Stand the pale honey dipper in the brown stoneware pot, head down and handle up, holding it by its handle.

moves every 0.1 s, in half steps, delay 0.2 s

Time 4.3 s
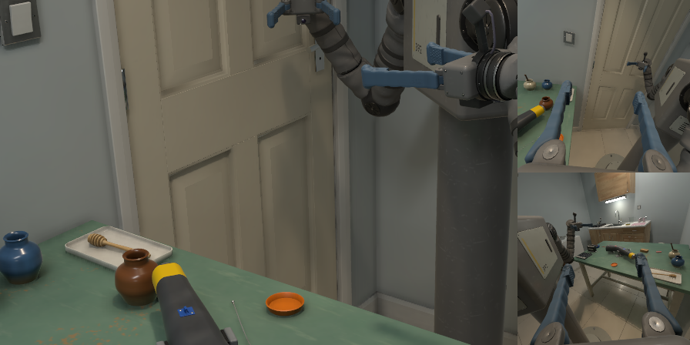C521 R521586701497507400400500503124e570650769 L551579563438507578578494562124e614648545

hold
L490500503
L478500509
L454504521496498495500
L428508532491496490500
L405516539484492484500
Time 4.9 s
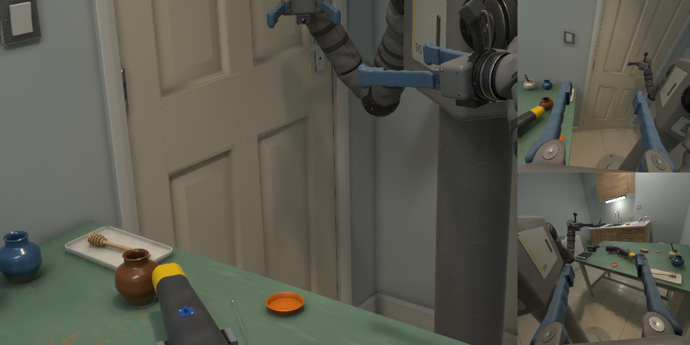C521 R521586701497507400400500503124e570650769 L549579564438507578578493562124e613648545

L389524546478490478500e462464455
L379532550475486474500
L376538551472486473490
L377544550472484473500
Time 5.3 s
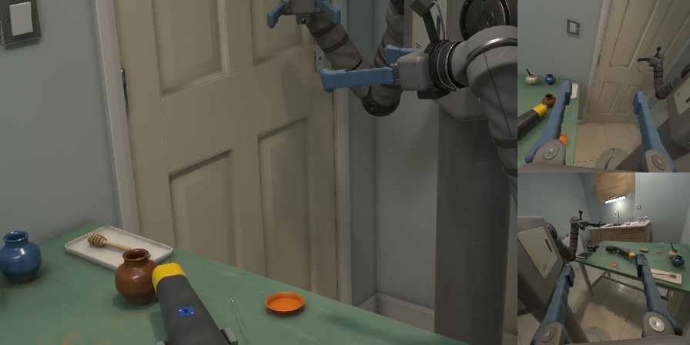C521 R521585701497507400400500503124e570650770 L534582570437520575575492565124e609645540

L377548550472484473480e441432441
L379554548472484473500e430428447
L381556547473486475488e418426455
L382560544473486475500e409428466
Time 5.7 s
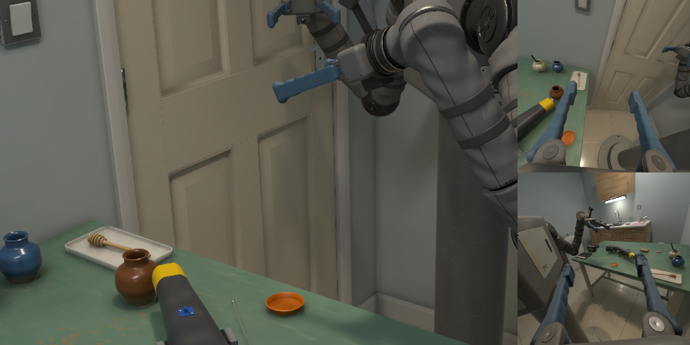C521 R521586701497507400400500503124e570650770 L514589579437541566569491572104e601635530

L384564546473486475490e397434481
L384566544473486475500
L386570543473486475489
L388572543473486475500
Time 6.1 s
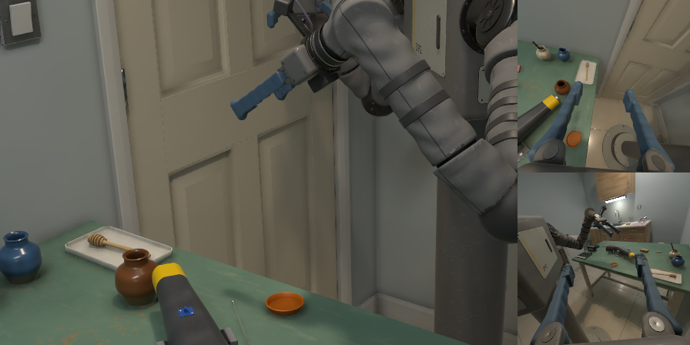C521 R521586700497507400400500503124e570650770 L495598587440559554563493577084e586623524

L390576544473486475490
L392578543476486476500e382472551
L392582543476486478490e391468554
L397584544480490483500e407472551
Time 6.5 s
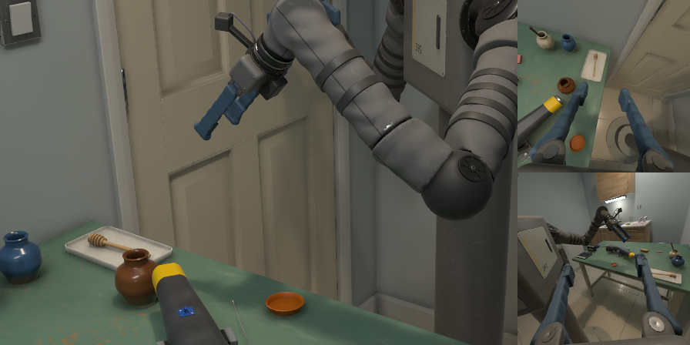C521 R521586700497507400400500503124e570650770 L477610594446574541557496582064e567614527

L398588543486492490500e426476545
L402592542
L404596542e453508549
L408602540e458518551
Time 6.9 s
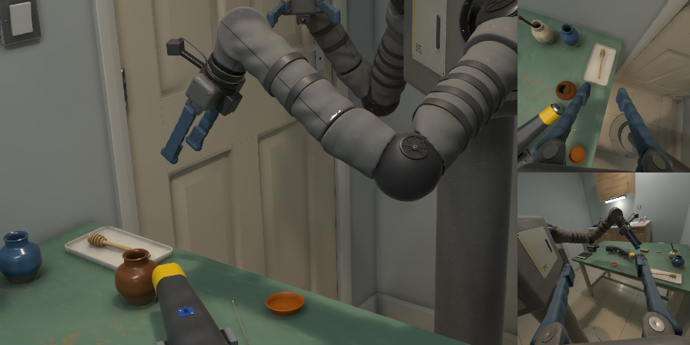C521 R521586701497507400400500503124e570650770 L461624602452582530552499585054e551610535

L414606538498500501497e463526556
L425604535
L438600529
L454584521e486524536
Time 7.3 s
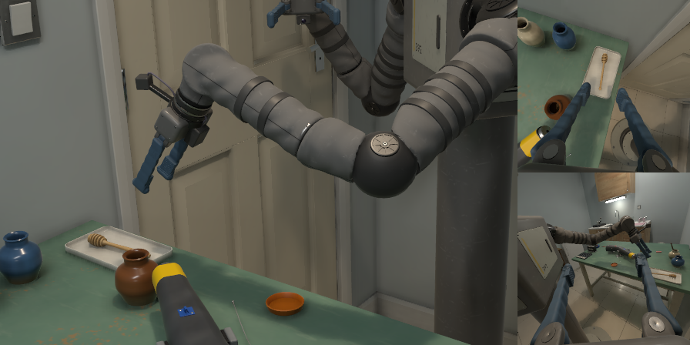C521 R521586701497507400400500503124e570650770 L446640608453583529552500586054e543612544

L469570514501498502497e492516521
L482548510
L490532507
hold
